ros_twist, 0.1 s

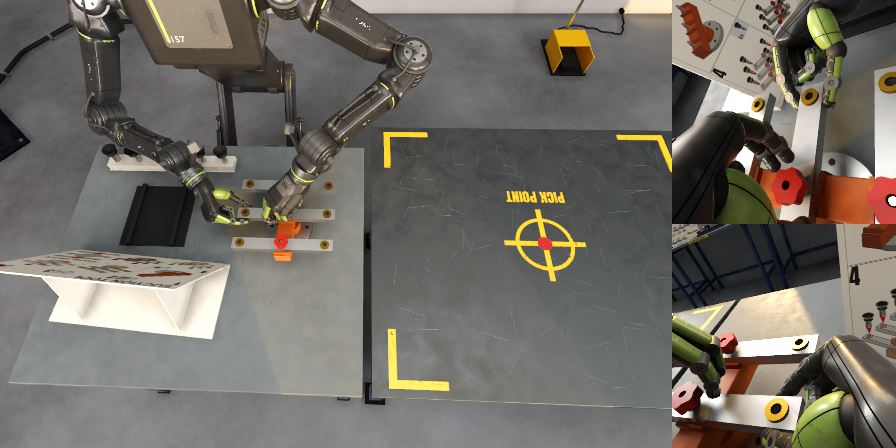R 431 107 81, 2 84 -54, 100 -2 -1, 14, tips 14 26 124, 15 64 125, 6 45 62, -10 43 56, -22 42 51. L 428 214 104, 0 1 -100, -56 83 1, 49, tips 15 -15 124, 24 -78 125, 6 -79 125, -10 -40 66, -22 -40 58. Base. Camera 897 385 965, -45 -4 -89, -5 100 -3

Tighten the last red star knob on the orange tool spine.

right_twist: {linear: {x: 0.000, y: 0.000, z: 0.000}, angular: {x: 0.00, y: 0.00, z: 0.00}}
right_gripper: {position: 0.000}
right_thumb: {thumb_x: 0.000, thumb_y: 0.000, thumb_z: 0.000}
right_index: {index_x: 0.000, index_y: 0.000, index_z: 0.000}
right_middle: {middle_x: 0.000, middle_y: 0.000, middle_z: 0.000}
right_ring: {ring_x: 0.000, ring_y: 0.000, ring_z: 0.000}
right_little: {little_x: 0.000, little_y: 0.000, little_z: 0.000}
left_twist: {linear: {x: -0.004, y: -0.007, z: 0.001}, angular: {x: -0.01, y: -0.02, z: 1.62}}
left_gripper: {position: 0.049}
left_thumb: {thumb_x: 0.000, thumb_y: 0.000, thumb_z: 0.000}
left_index: {index_x: 0.000, index_y: 0.000, index_z: 0.000}
left_middle: {middle_x: 0.000, middle_y: 0.000, middle_z: 0.000}
left_ring: {ring_x: 0.000, ring_y: 0.000, ring_z: 0.000}
left_little: {little_x: 0.000, little_y: 0.000, little_z: 0.000}
cmd_vel: {linear: {x: 0.000, y: 0.000}, angular: {z: 0.00}}
